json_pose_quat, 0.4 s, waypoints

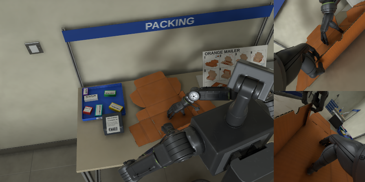R 458 -35 13, 2 3 -100, 16 99 3, 81, tips 13 -11 103, 18 87 105, 3 89 105, -10 90 102, -23 88 86. L 358 78 51, 21 -3 -98, -97 15 -21, 2, tips 14 -27 89, 17 -46 89, 5 -36 56, -8 -34 51, -17 -34 46. Base. Camera -295 492 1327, 61 -22 -76, -40 -92 -5
{"right": {"position": [0.458, -0.035, 0.013], "rotation": [0.008, 0.078, 0.997, 0.014], "gripper": 0.081, "thumb": [0.013, -0.011, 0.103], "index": [0.018, 0.087, 0.105], "middle": [0.003, 0.089, 0.105], "ring": [-0.010, 0.090, 0.102], "little": [-0.023, 0.088, 0.086]}, "left": {"position": [0.358, 0.078, 0.051], "rotation": [0.069, -0.648, 0.755, -0.080], "gripper": 0.002, "thumb": [0.014, -0.027, 0.089], "index": [0.017, -0.046, 0.089], "middle": [0.005, -0.036, 0.056], "ring": [-0.008, -0.034, 0.051], "little": [-0.017, -0.034, 0.046]}, "base": [0.000, 0.000, 0.000]}

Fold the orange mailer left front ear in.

{"right": {"position": [0.457, -0.036, 0.003], "rotation": [-0.001, 0.081, 0.997, 0.001], "thumb": [0.014, -0.009, 0.104], "index": [0.018, 0.089, 0.104], "middle": [0.001, 0.091, 0.105], "little": [-0.023, 0.087, 0.086]}, "left": {"position": [0.357, 0.071, 0.048], "rotation": [0.068, -0.647, 0.755, -0.079], "gripper": 0.000, "thumb": [0.017, -0.045, 0.079], "index": [0.019, -0.030, 0.081], "middle": [0.005, -0.037, 0.053], "ring": [-0.008, -0.035, 0.048], "little": [-0.017, -0.034, 0.043]}}
